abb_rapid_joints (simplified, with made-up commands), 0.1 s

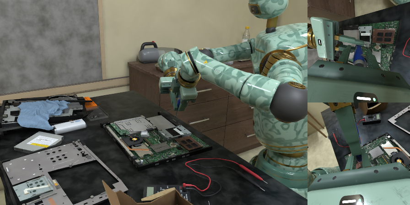R joints 96 -15 -77 62 -89 70 -68, 451 282 149, -34 72 -60, 91 42 0, 17. L joints 123 92 -95 128 136 -79 82, 446 299 175, 25 -53 -81, -34 73 -59, 46. Torso joints 168. Camera 288 1239 532, 24 -90 -36, -96 -26 1
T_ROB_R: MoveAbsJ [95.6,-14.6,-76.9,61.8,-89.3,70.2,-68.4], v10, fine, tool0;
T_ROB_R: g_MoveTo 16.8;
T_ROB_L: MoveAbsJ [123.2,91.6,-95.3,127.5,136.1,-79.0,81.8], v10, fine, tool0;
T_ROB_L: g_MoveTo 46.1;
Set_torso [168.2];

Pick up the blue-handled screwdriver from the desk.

T_ROB_R: g_MoveTo 0.0;
T_ROB_L: MoveAbsJ [123.1,91.9,-95.3,127.6,135.7,-78.6,81.3], v20, fine, tool0;
T_ROB_L: g_MoveTo 6.1;
